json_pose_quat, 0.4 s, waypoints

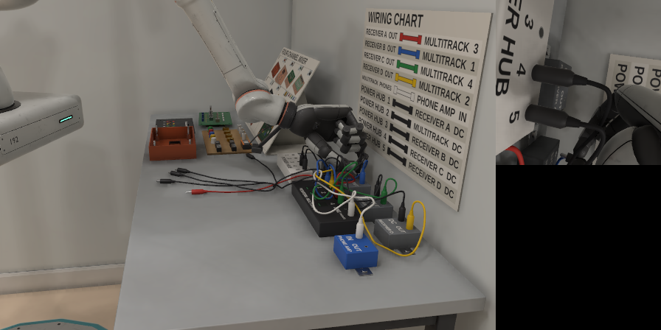R 804 290 62, 72 -47 -51, 58 81 7, 0, tips 23 53 155, 26 78 158, 9 64 89, -14 61 79, -32 60 72. Base. Camera 754 -726 422, -20 92 -34, 98 21 0
{"arm": {"position": [0.804, 0.290, 0.062], "rotation": [0.478, 0.282, 0.823, -0.122], "gripper": 0.000, "thumb": [0.023, 0.053, 0.155], "index": [0.026, 0.078, 0.158], "middle": [0.009, 0.064, 0.089], "ring": [-0.014, 0.061, 0.079], "little": [-0.032, 0.060, 0.072]}, "base": [0.000, 0.000, 0.000]}

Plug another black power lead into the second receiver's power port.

{"arm": {"position": [0.805, 0.290, 0.060], "rotation": [0.495, 0.282, 0.813, -0.122], "thumb": [0.025, 0.061, 0.151], "index": [0.028, 0.069, 0.153], "ring": [-0.014, 0.061, 0.080], "little": [-0.031, 0.060, 0.071]}}
